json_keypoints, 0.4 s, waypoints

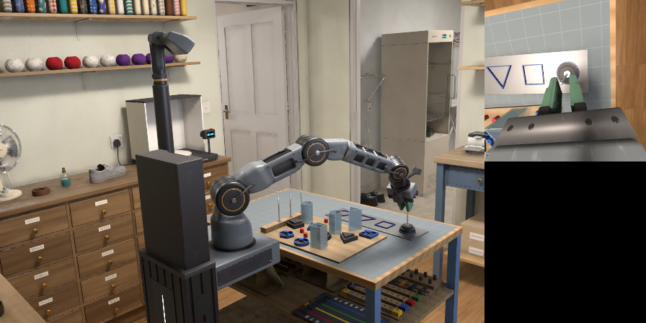R 697 -271 116, 47 4 -88, 6 -100 -1, 17. Base. Camera -852 -1131 695, 64 74 -22, 75 -66 -6
{"arm": {"points": [639.9, -275.5, 221.5, 695.6, -253.0, 116.0, 697.7, -289.6, 115.7]}, "base": [0.0, 0.0, 0.000]}

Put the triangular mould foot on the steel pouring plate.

{"arm": {"points": [639.2, -274.9, 232.4, 694.9, -252.4, 126.9, 697.0, -288.9, 126.6]}, "base": [-0.1, 0.0, 0.000]}
